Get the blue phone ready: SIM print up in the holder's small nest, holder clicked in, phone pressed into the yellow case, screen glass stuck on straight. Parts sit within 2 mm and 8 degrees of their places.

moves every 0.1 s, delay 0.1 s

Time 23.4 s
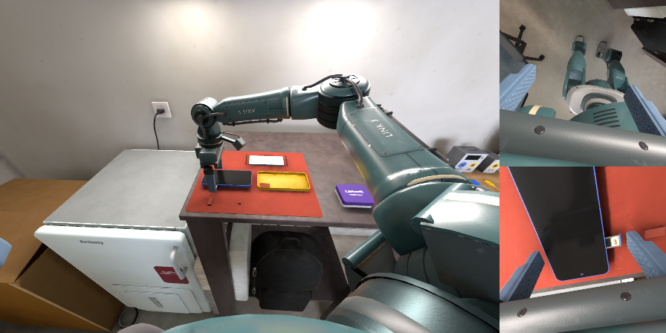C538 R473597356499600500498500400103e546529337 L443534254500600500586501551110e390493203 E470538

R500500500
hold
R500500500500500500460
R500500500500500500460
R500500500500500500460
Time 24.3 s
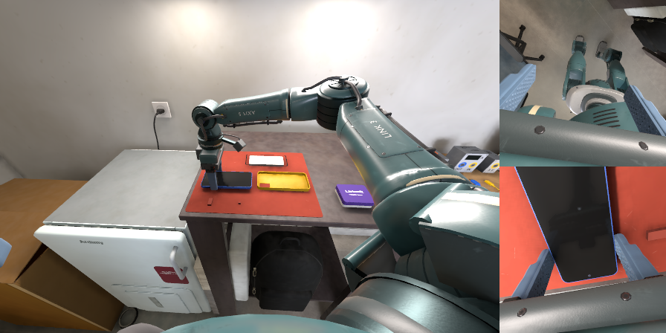C538 R473597356499600500498500400075e546529337 L443534254500600500586500551110e390493204 E470538

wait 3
R502492500
R507485500
R522485500
R537493500500501499500e534493497
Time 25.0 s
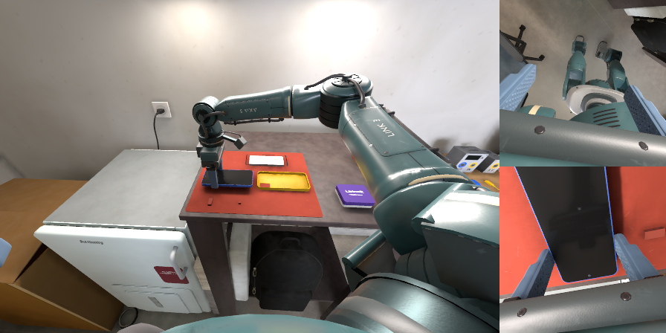C538 R476594356499600500498500400075e551527336 L443534254500600500586500551110e390493203 E470538

R547498501e542496495
R551500501e547500492
R552500501e548503489
R550500501e544504487
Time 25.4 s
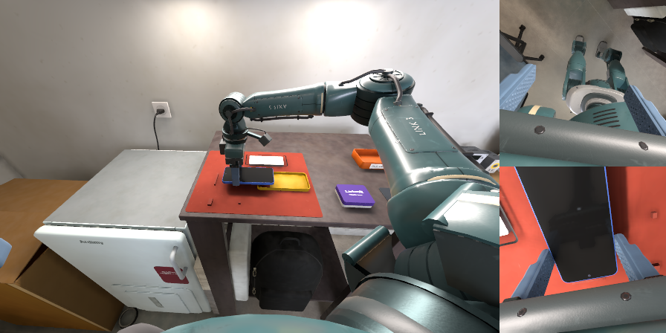C538 R496593356499600501497501400075e570527333 L443534254500600500586500551110e390493203 E470538

R547501500499501500500e541504485
R541501500e536507485
R530501501e524506489
R518502501
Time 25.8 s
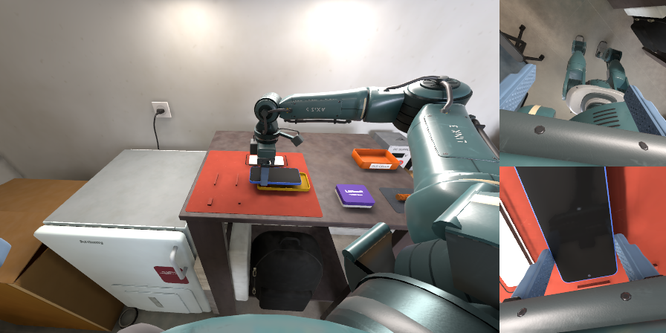C538 R515593357499600500497500400075e586529327 L443534254500600500586500551110e390493203 E470538

R508502500
hold
hold
hold
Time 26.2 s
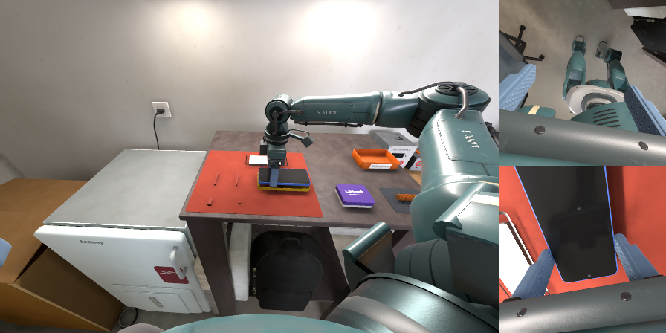C538 R519594357499600500497500400075e587530327 L443534254500600500586500551110e390493203 E470538

R500502500
R500506500
R500507500
R500505499
R500502499
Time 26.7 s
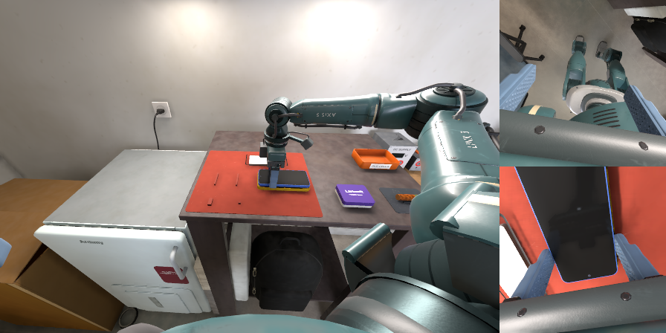C538 R519597357499600500497500400075e587531327 L443534254500600500586501551110e390493203 E470538

hold
R500500500
R500500500500500500500
R500500500500500500510
hold
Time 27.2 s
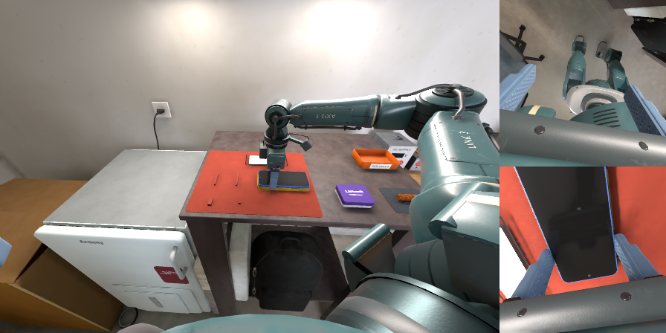C538 R518597357499600500497500400076e587531327 L443534254500600500586500551110e390493204 E470538

hold
hold
R500499500
R500494500
R500488500
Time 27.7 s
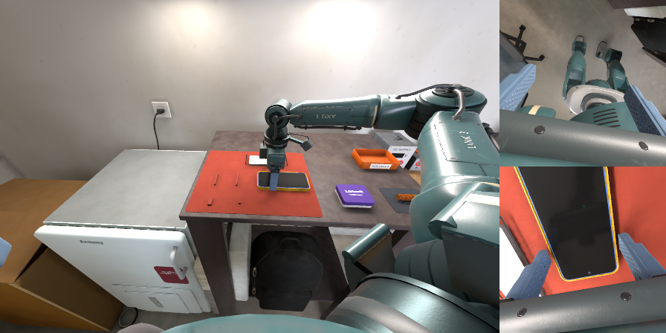C538 R519597357499600500497500400085e587531327 L443534254500600500586500551110e390493204 E470538

R500491500
R500497500
R500500500
hold
R501500500500500500463
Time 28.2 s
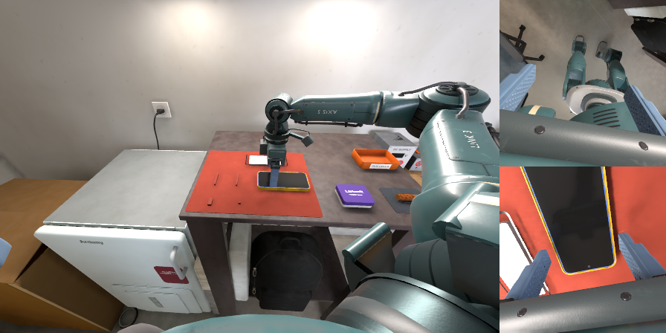C538 R518593357499600500497500400085e587530326 L443534254500600500586500551110e390493203 E470538

R505500500
R510501499
R514501499
R516501499
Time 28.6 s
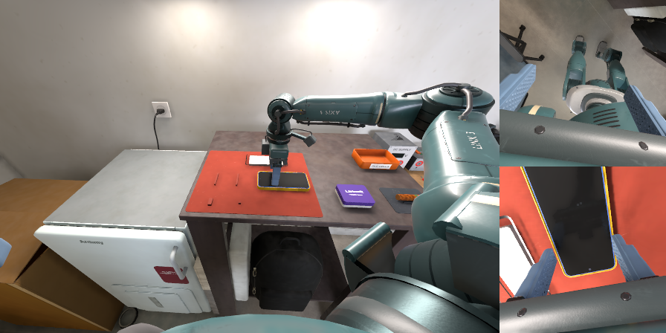C538 R521594357499600500497500400061e591531325 L443534254500600500586500551110e390493203 E470538

R515501499
R511501500
R506502500
R502504500
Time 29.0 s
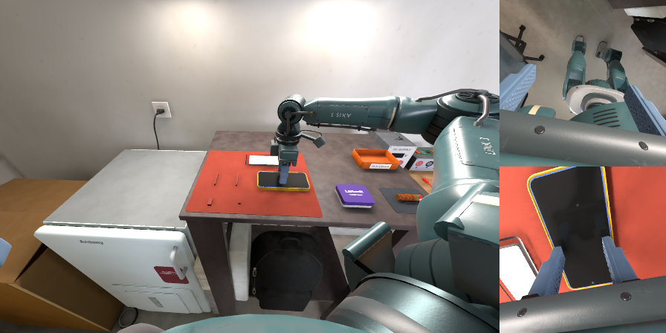C538 R527594357499600500497500400048e594532322 L443534254500600500586500551110e390493204 E470538

R500507500
R499508500
R500509500
R500510500
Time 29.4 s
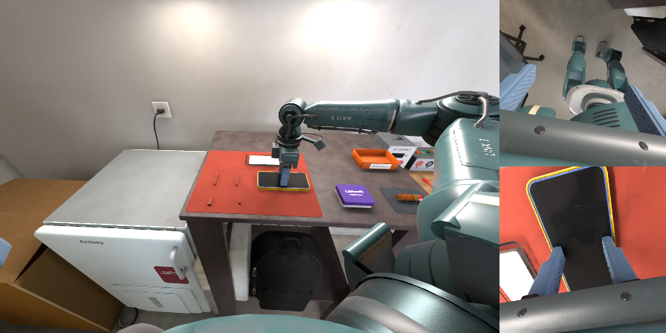C538 R527597357499600500497500400048e594533323 L443534254500600500586500551110e390493204 E470538

R501513500
R501517500
R501521500
R501524500
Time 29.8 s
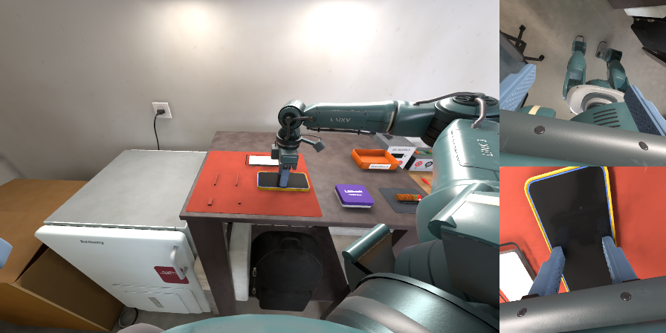C537 R527597358499600501497501400048e594534324 L443534255500600500586500551110e390493204 E470538

hold
R501525500
hold
hold
R501514500
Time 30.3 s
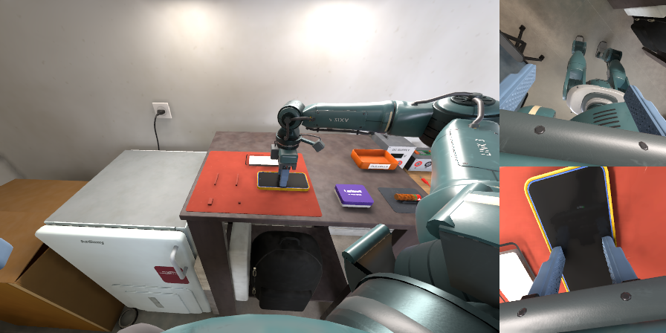C537 R527597358499600501497501400048e593534324 L443534255500600500586500551110e390493205 E470538

R499503501e501497499
R493491511
R484479523
R475480536
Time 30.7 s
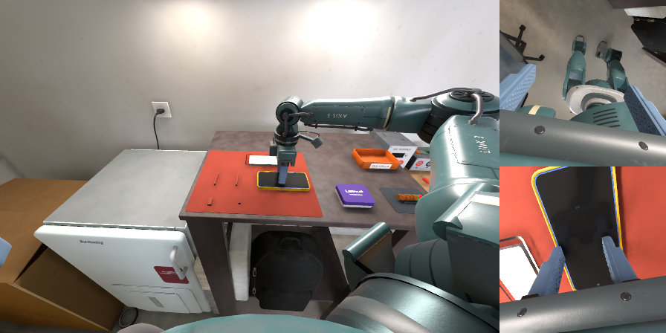C538 R524593362499600500496500400048e589531325 L443534254500600500586501551110e390493203 E470538

R469490544
R468498546
R471499542501500500500e454496516
R479498531
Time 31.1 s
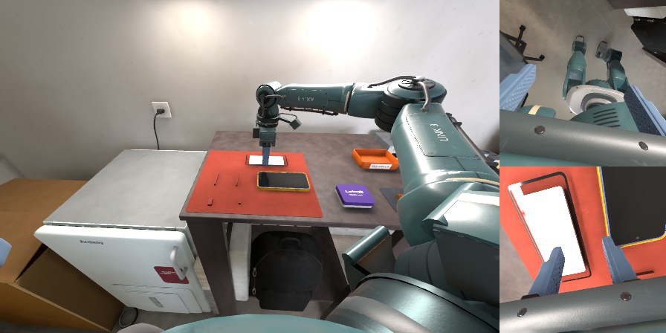C538 R511591380499600499497499400048e570529334 L443534254500600500586501551110e390493203 E470538

R486498520
R494500510
R498500504
hold
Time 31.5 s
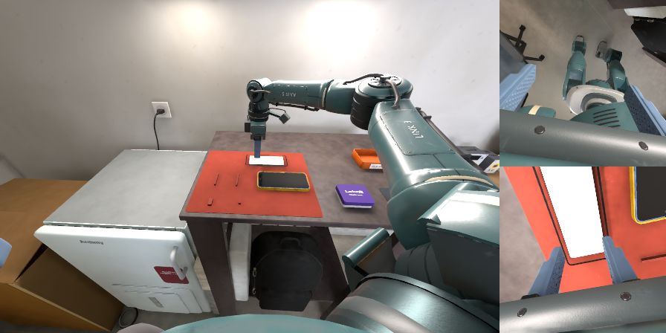C538 R507590386499600500497500400048e563529335 L443534254500600500586501551110e390493203 E470538

hold
R500500499500500500532
hold
hold
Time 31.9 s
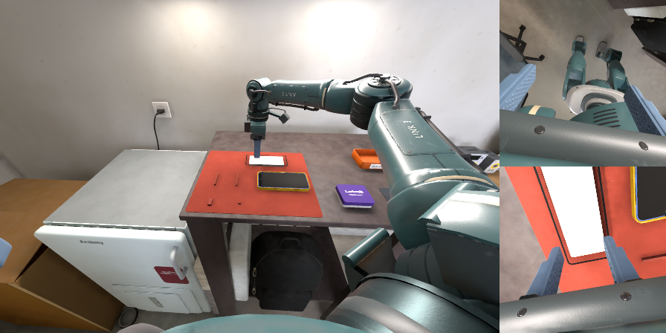C538 R507590385499600500497500400060e563529335 L443534254500600500586500551110e390493204 E470538

hold
hold
hold
R500502500
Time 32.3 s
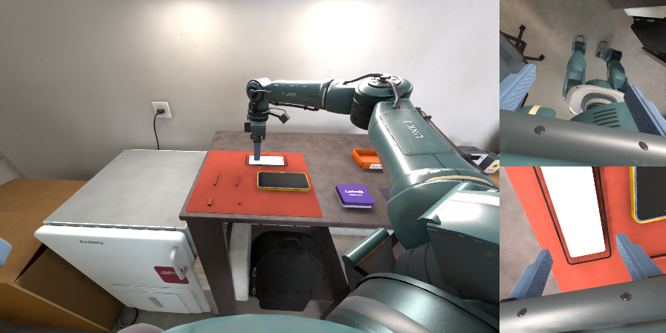C538 R507590385499600500497500400080e563529335 L443534254500600500586500551110e390493204 E470538

R500510500
R500519499
R500520498
R500515499
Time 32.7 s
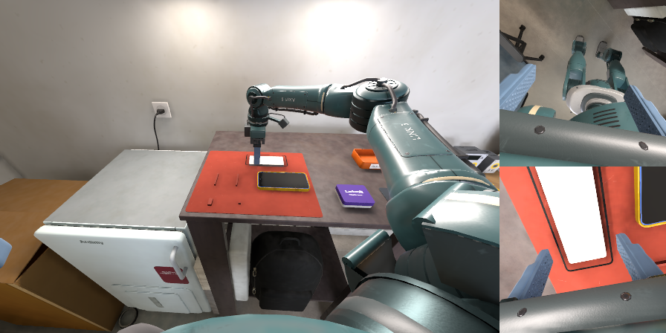C538 R507596385499600500497500400080e563531336 L443534254500600500586500551110e390493203 E470538

R500508500
hold
hold
R500500500500500500489
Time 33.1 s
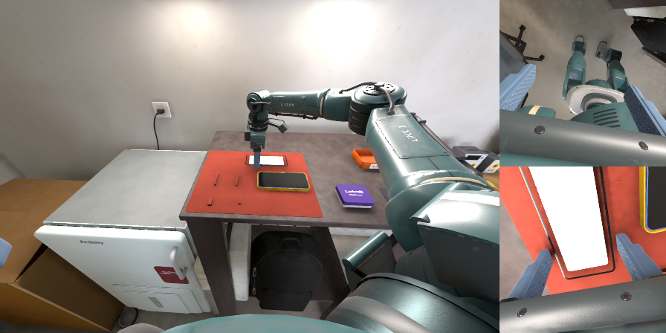C538 R507598385499600500497500400080e563532336 L443534254500600500586500551110e390493204 E470538

hold
hold
R500500500500500500497
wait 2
R500492499500500500496
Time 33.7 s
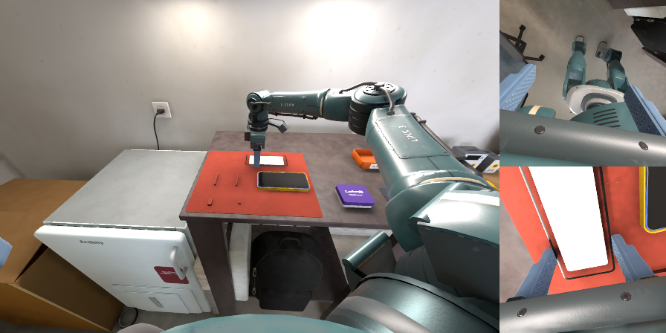C538 R507598385499600500497500400069e563532336 L443534254500600500586500551110e390493204 E470538

R501485496500500500509
R506484485
R511489472
R516495461
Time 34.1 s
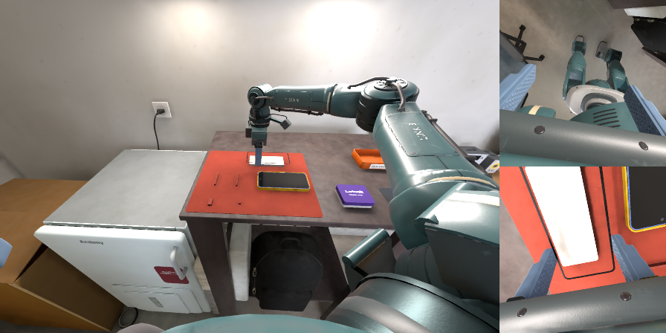C538 R509592379499600501497501400070e570529334 L443534254500600500586500551110e390493204 E470538

R518500457
R517501460e531497486
R515501465e524499488
R510501473
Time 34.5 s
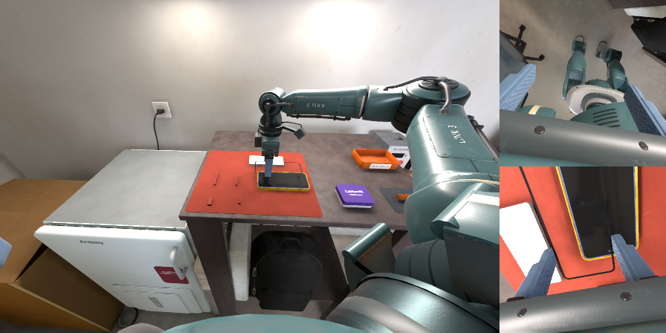C538 R517592362499600501497501400070e584528328 L443534255500600500586500551110e390493204 E470538

R507501483
R504501492
R501500498
hold
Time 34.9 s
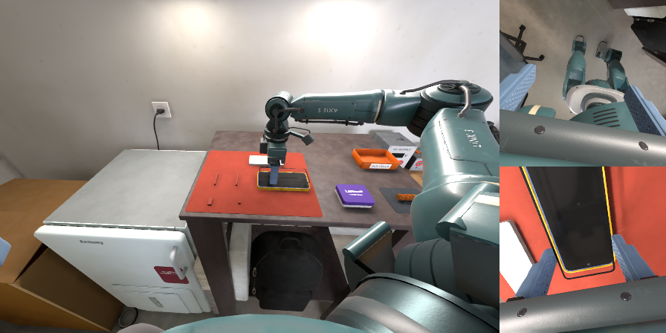C538 R519592357499600500497500400070e588529326 L443534254500600500586500551110e390493204 E470538

hold
R500507500
R500513500
R499512500
R499508500
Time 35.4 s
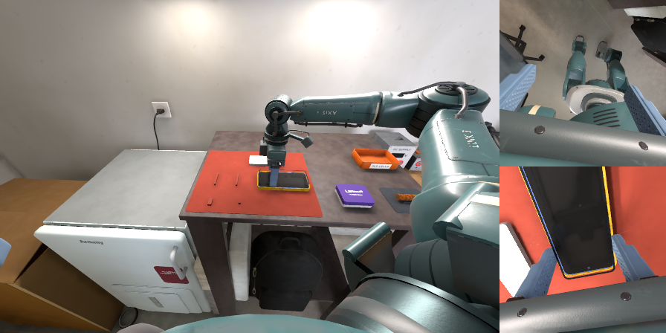C538 R518596357499600500497500400070e587530327 L443534254500600500586501551110e390493203 E470538

R500504500
hold
hold
R500501500500499500510
R500501500500499500507
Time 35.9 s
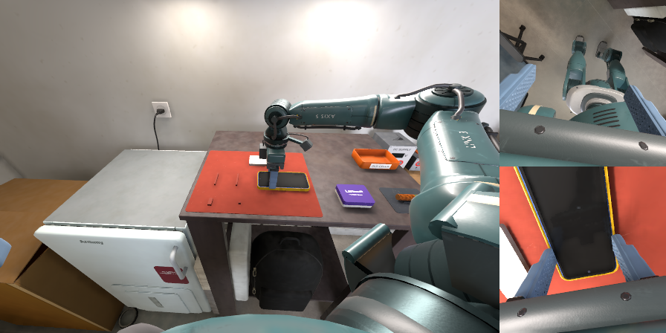C538 R518597357499600500497500400070e587531327 L443534254500600500586500551110e390493204 E470538

hold
hold
R500499500
R500495500
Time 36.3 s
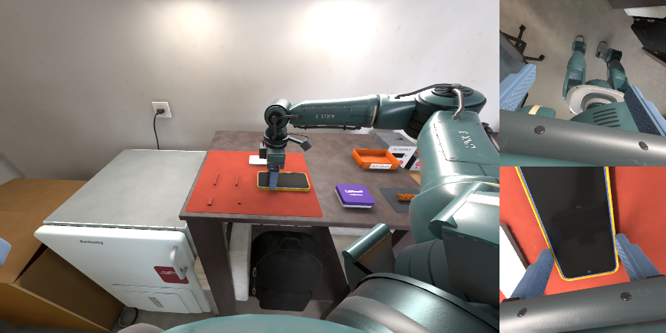C538 R518597357499600500497500400077e587531327 L443534254500600500586500551110e390493204 E470538

R500493500
R500495500
hold
hold
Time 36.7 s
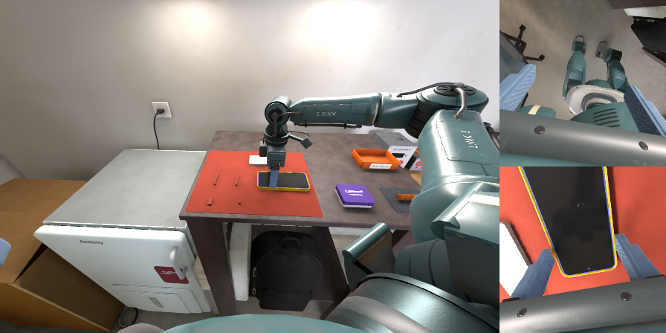C538 R518595357499600500497500400077e587530327 L443534254500600500586500551110e390493204 E470538

hold
R505501500500500500470
R508502499
R506503499
R502504500
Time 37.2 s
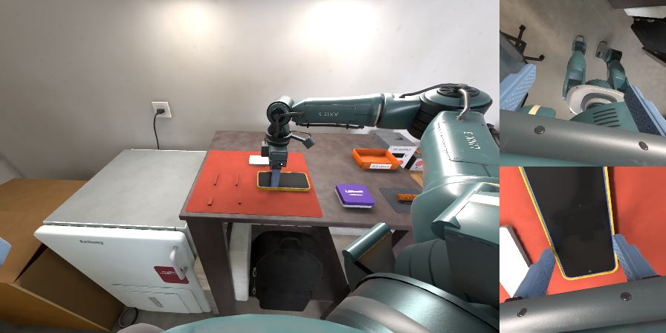C538 R520595357499600500497500400059e589531326 L443534254500600500586501551110e390493204 E470538

R500506500
R500506500
R500506500
R500507500
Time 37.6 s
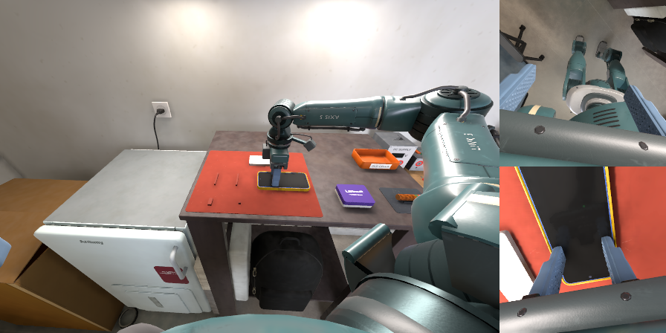C538 R521597357499600501497500400047e589532326 L443534255500600500586500551110e390493204 E470538

R500503500
R502498500
R509495500
R517494499
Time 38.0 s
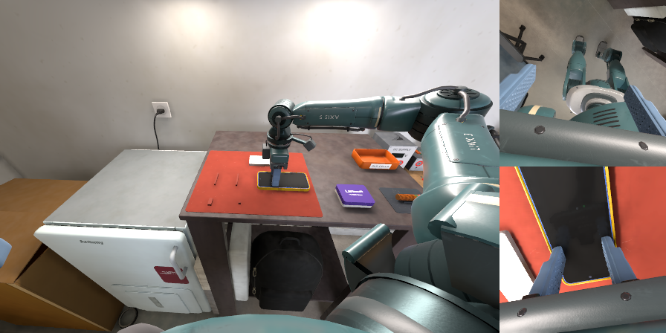C538 R521596357499600500497500400047e590532325 L443534254500600500586500551110e390493203 E470538

R523498498
R525503499
R516506499
R506507500
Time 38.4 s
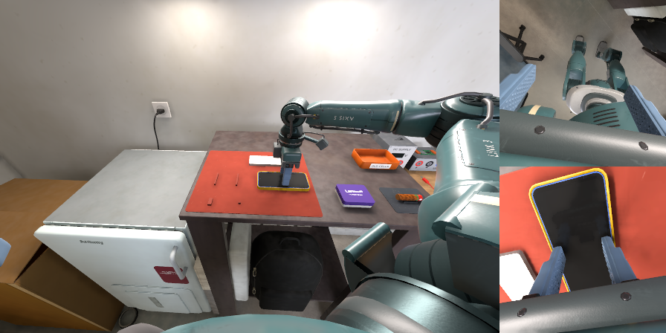C538 R531596357499600500497500400047e597534320 L443534254500600500586500551110e390493204 E470538

R500507500
R500507501
R500503501
R500498500e499496500
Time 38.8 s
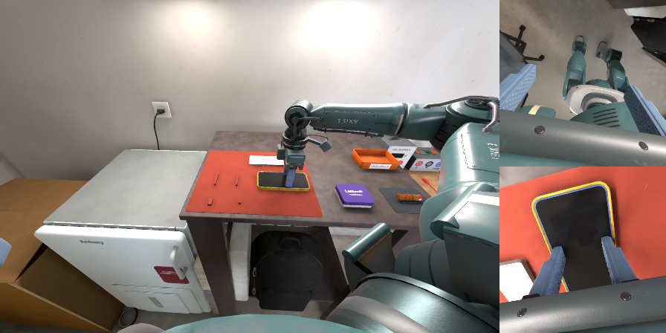C538 R531597357499600501498501400047e597534321 L443534255500600500586500551110e390493204 E470538

R500492500
R500486500
R500489500
hold
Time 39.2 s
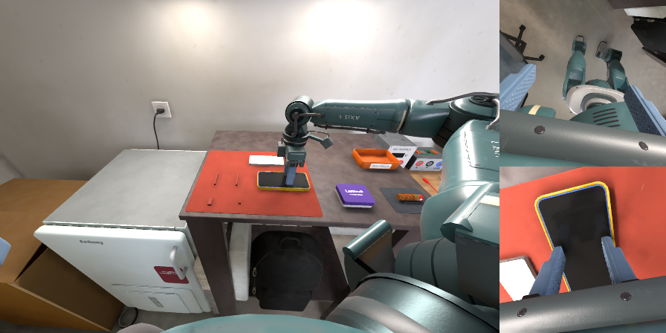C538 R531593357499600501498501400047e597533320 L443534254500600500586500551110e390493204 E470538

hold
hold
R499492496500500500540
R498482492500500500540
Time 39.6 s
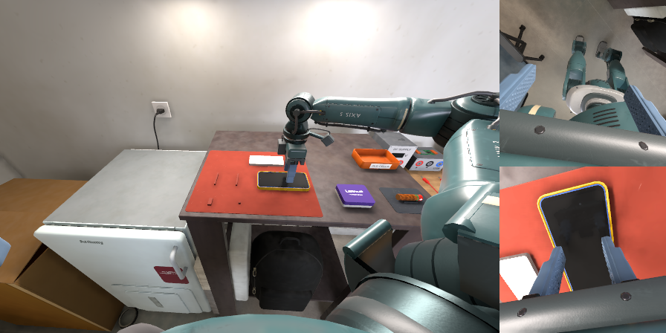C538 R531593356499600500497500400048e598532320 L443534254500600500586500551110e390493203 E470538

R497469488500500500540
R496460484500500500540
R496458482500500500540
R497461483
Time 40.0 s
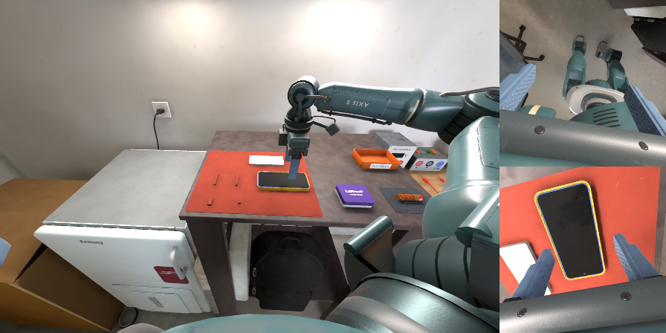C538 R530578351499600501497501400083e599530318 L443534254500600500586501551110e390493204 E470538

R497471487
R498481492
R499491496
R500497499
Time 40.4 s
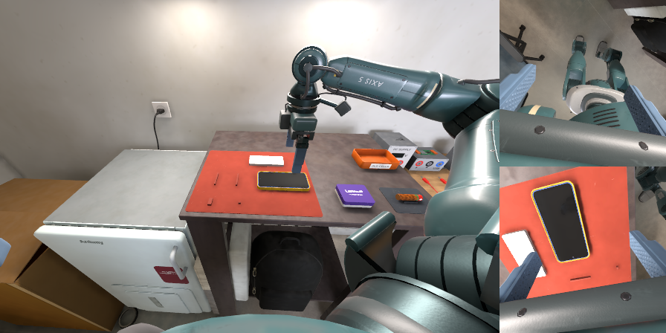C538 R529567346499600501497501400110e598527318 L443534254500600500586500551110e390493204 E470538

hold
hold
hold
hold
